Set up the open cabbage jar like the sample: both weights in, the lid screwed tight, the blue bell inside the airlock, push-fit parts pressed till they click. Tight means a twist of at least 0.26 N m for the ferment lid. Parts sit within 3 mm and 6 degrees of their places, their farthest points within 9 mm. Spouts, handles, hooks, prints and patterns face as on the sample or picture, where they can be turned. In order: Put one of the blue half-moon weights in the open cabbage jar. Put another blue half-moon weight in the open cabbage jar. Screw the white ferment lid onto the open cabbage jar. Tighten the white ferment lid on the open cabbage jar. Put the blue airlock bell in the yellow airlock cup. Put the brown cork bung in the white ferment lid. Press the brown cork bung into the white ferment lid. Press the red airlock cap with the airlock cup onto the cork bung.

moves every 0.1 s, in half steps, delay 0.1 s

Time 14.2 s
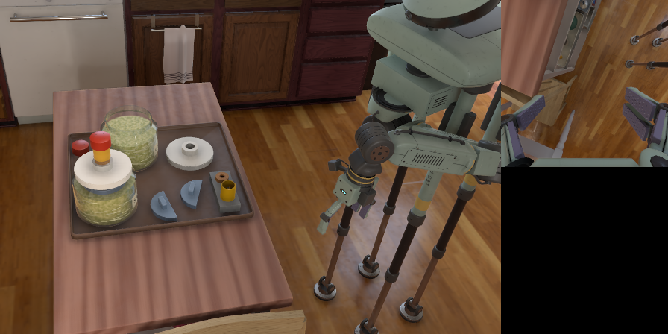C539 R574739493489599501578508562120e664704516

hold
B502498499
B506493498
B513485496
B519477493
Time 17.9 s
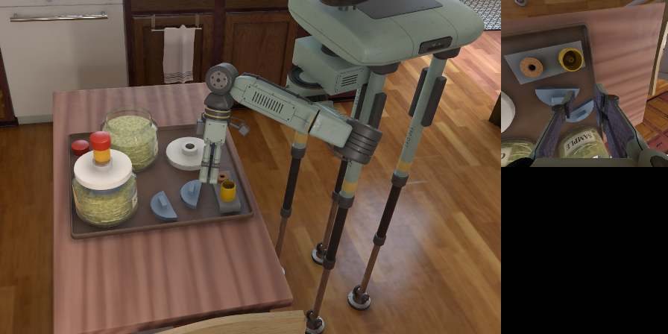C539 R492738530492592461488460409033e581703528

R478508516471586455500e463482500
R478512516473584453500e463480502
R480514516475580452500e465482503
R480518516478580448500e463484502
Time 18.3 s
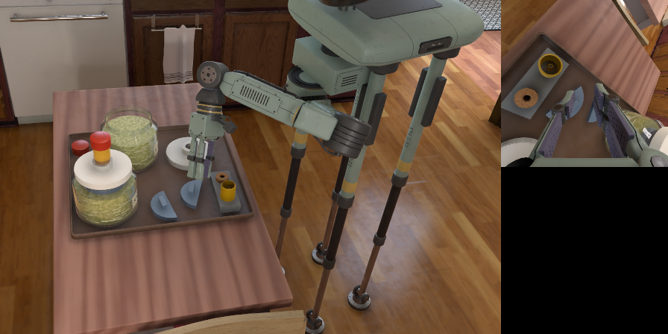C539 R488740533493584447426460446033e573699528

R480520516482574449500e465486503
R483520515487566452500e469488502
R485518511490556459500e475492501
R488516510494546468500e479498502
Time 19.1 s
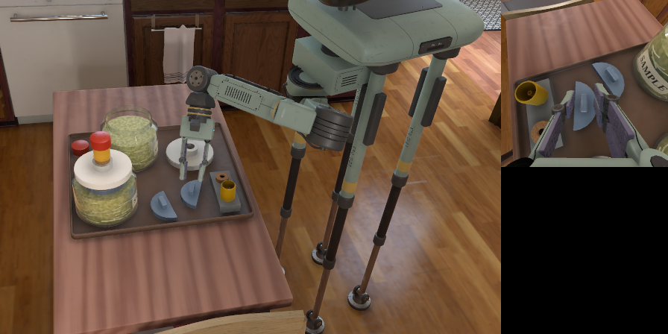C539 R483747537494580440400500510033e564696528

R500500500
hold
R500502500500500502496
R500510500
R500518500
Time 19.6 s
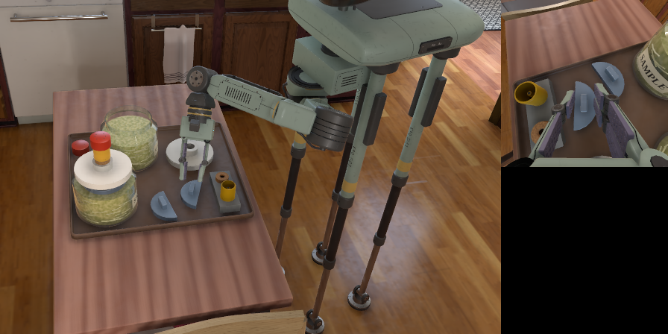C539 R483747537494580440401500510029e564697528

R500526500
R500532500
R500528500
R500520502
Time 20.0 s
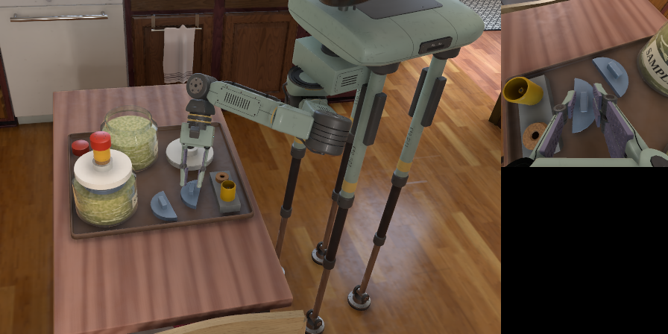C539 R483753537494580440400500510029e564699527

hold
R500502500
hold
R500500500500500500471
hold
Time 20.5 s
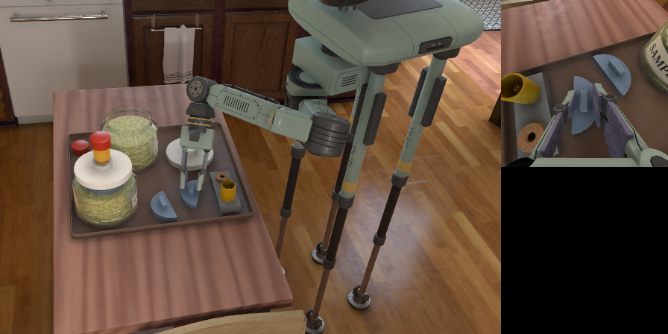C539 R483754537494580440400500510029e563700527

hold
hold
hold
hold
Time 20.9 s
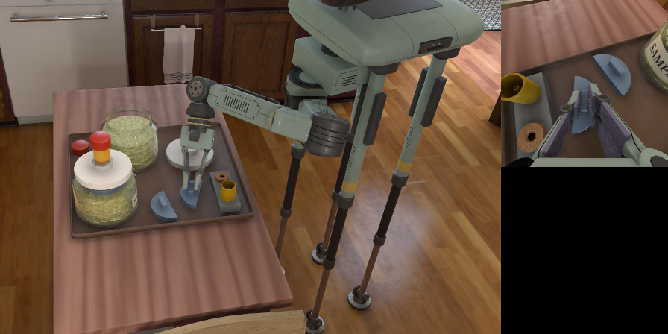C539 R483754538494580440400500510014e563700527

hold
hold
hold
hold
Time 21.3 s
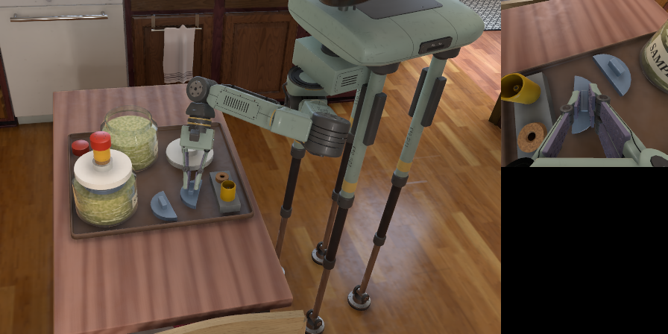C539 R483755538494580440400500510013e563700527

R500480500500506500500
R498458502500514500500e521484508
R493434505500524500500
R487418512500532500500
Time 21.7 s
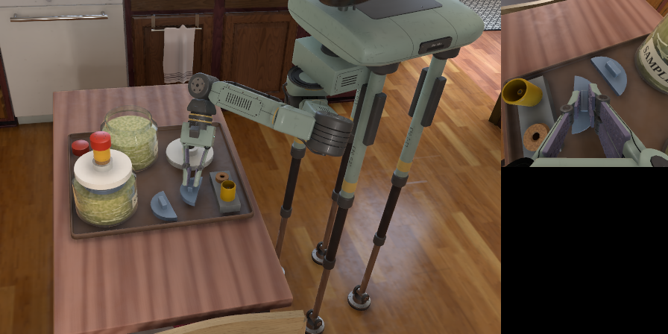C539 R482749538490580441401500517014e567697528

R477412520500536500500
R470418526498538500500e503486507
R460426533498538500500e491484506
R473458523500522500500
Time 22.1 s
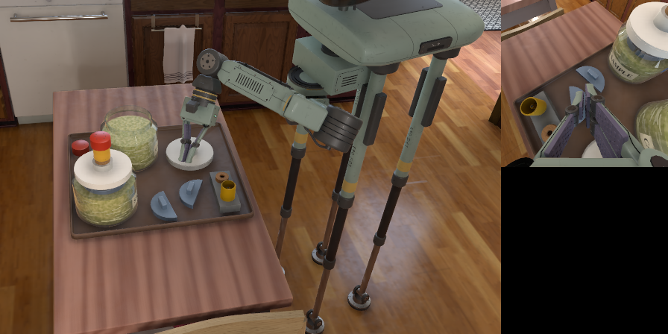C539 R477730542474580445410500543000e568695529

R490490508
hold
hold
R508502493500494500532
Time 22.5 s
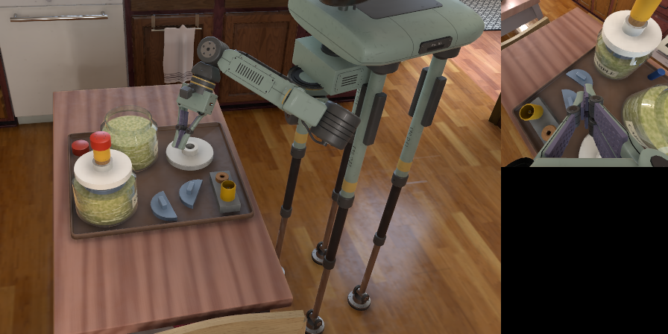C539 R475727544471580447412500548000e568694529

R517510485500486500500
R525536477500478500500
R530562472500470500500
R525574477500468500500e498506498
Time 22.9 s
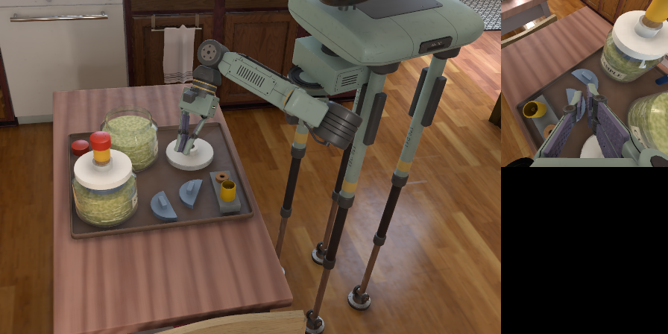C539 R479732541478580444407500537015e569696529

R517568485500472500500
R509552494500478500500
R505534497500486500500
hold
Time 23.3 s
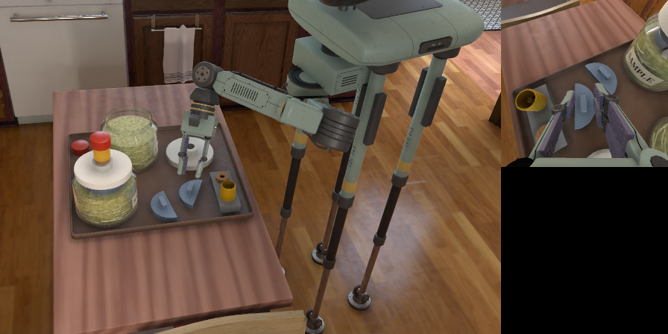C539 R482745538488580441402500519032e567697528

R502504500
R500500500500500500500
hold
hold
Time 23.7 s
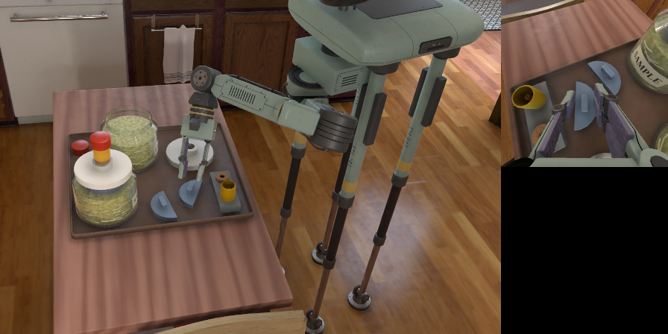C539 R482746538489580441402500518032e567697528

hold
R500510502500500500497
R500520502
R500528500
R500530500
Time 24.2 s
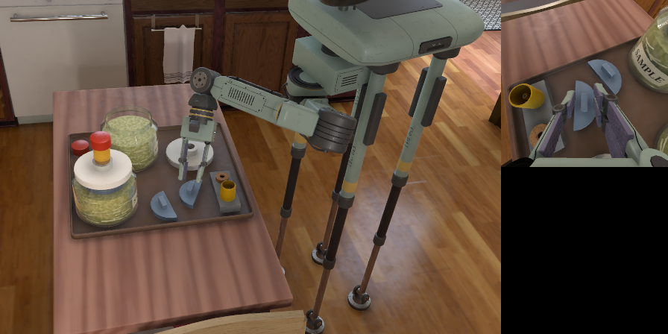C539 R482749538489580441402500518029e566698527

R500528500
R500520500
R500510502
hold
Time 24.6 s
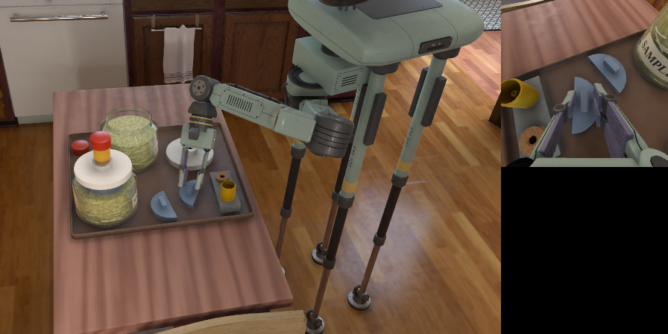C539 R482754538489580441402500518029e565700527

R500500500
R500500498500502498471
hold
R500500500500500500500
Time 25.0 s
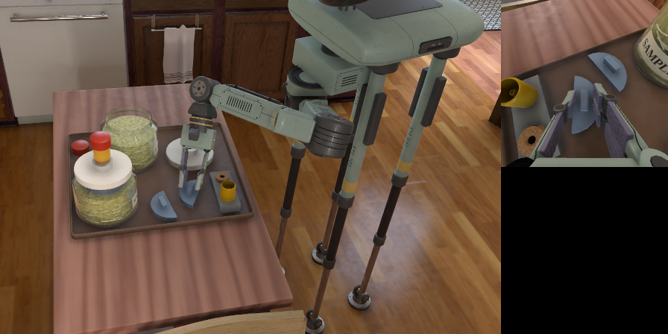C539 R482754538489580441402501518029e565700527

Re502494502
hold
hold
hold
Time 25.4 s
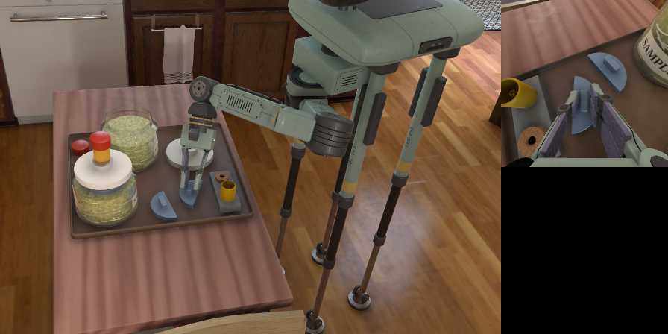C539 R482754538489580441402500518014e565699527

hold
hold
hold
hold
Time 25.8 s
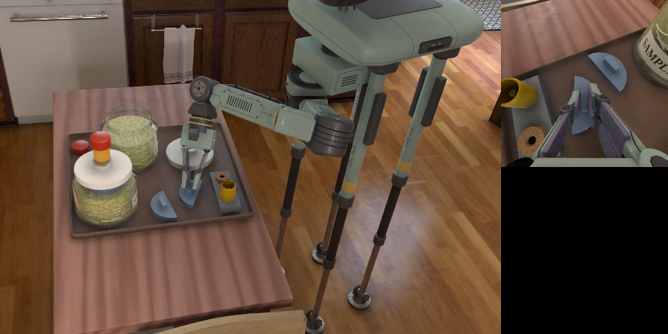C539 R482754538489580441402500518014e565699527

hold
R500482500500504500500
R498462502500512500500
R495436505500522500500
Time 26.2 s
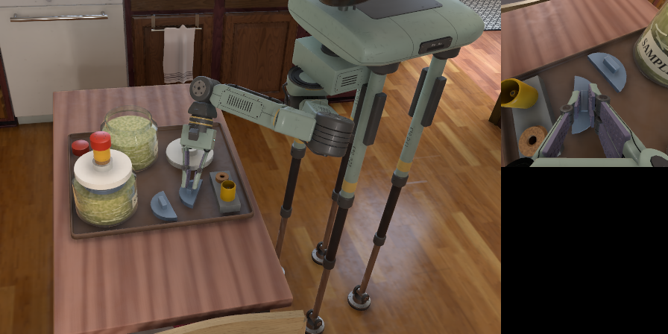C539 R482753538489580441402500519013e566699527

R488416510500530500500
R478410518500534500500e519484508
R470416526500536500500e502482509
R460422537500536500500e485484505
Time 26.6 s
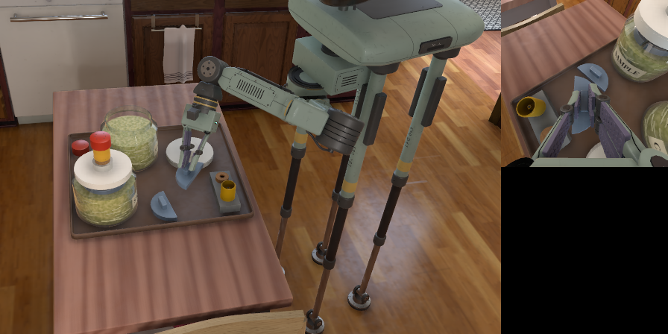C539 R478735541475580446409500542013e571696529

R450430543500536502500e471488504
R443440549500536502500e458488504
R438448554500536500500e450490504
R437460556500536500500e446492505
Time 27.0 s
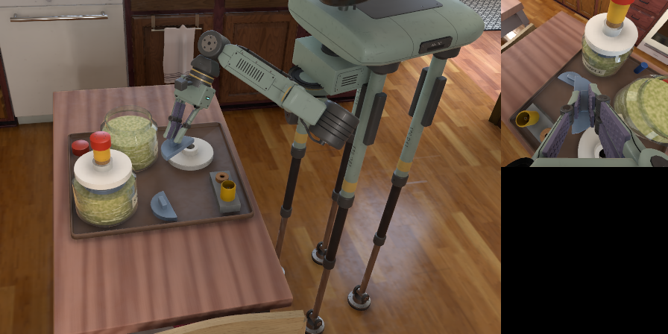C539 R468721551462580454424500564013e562693530

R432468559500536502500e440498504
R432474561500536502500e421522496
R430480563500536502500e417528497
R430490563500536500500e427516507
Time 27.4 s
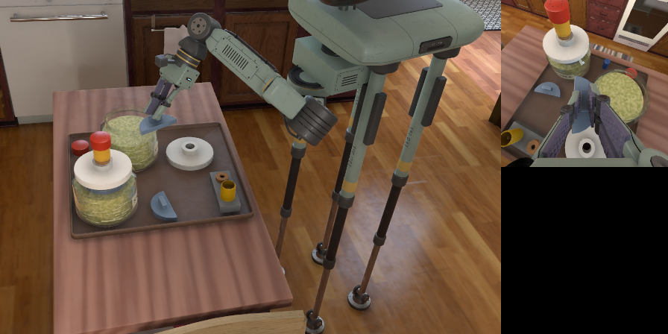C539 R455714562452580464441500581013e551694530

R432496563500536500500e438508512
R436508560500534502500e445514509
R445520550500530502500e456520505
R465524531502522502500
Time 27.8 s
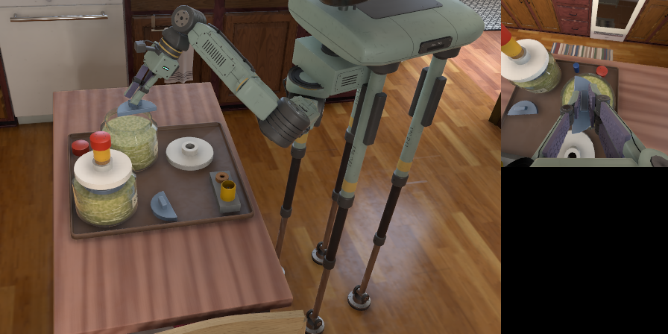C539 R439714577444580480467501594013e534698532

R485522515502514500500
R497514505
hold
hold
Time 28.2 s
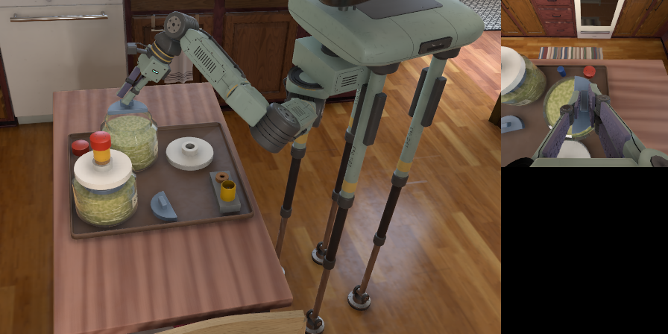C539 R435718580442580485475500597013e532701531

hold
hold
R500512498
R500526498
R500536498500500502500
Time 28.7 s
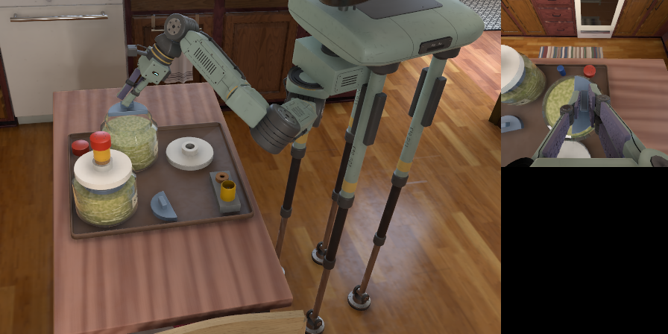C539 R435721580442580485475500597013e532703531

R502540500
R502538500
R500534500e503510495
R500524500
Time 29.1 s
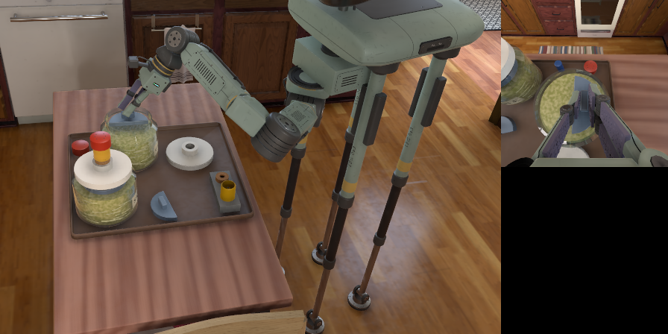C539 R435729580442580485475500597013e533707529

R500516500500500500510
R500510500500500500509
hold
hold
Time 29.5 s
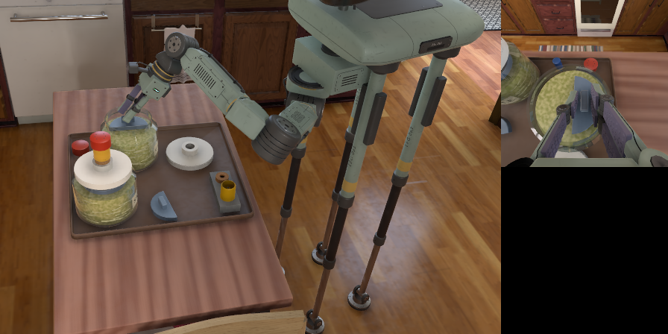C539 R435732580441580485475500597022e533708528

hold
hold
R500482500
R500464500
R502454500500496498500
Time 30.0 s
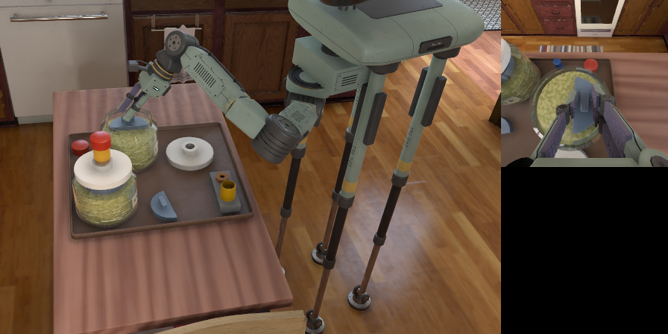C539 R435728580441580485475500597022e533706529

R503454495501490496510
R510460480502480492500e501462516
R518470463504472491500e507464514
R522480452504466489500e510470510
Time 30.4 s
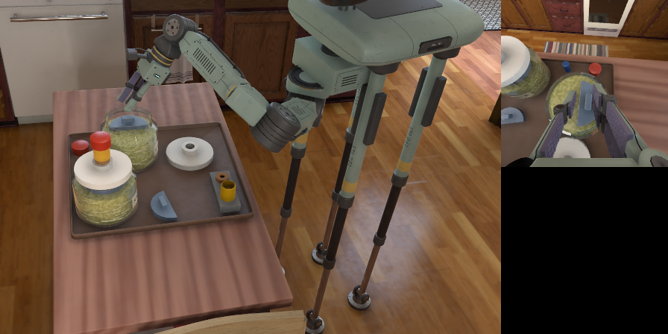C539 R437719576448583479462500593033e533699532

R525490448504464489500e511476506
R527498448506464489500e513482505
R527500448506466489500e514486503
R528502447508464489500e512490500
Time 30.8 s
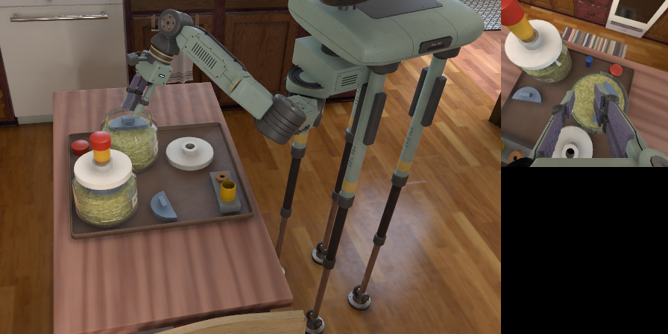C539 R443718564462588471439500579032e536695533

R525504448508464489500e512492500
R528506447508464489500e513494499
R528508447508464491500e513498497
R525510448510464492500e513502495
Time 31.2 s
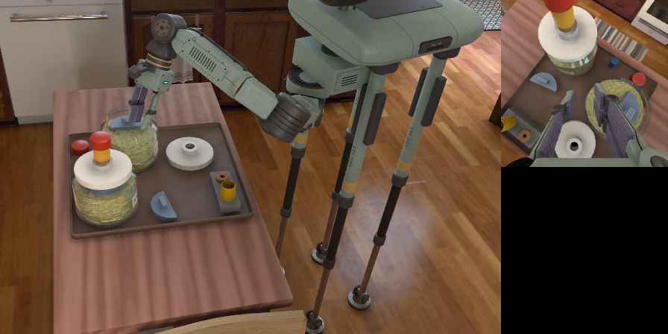C539 R449719553476592469420500561032e539694533

R525514450512466492500e513502497
R525514450511466494500
R527514450509464494500
R524518452511464494500
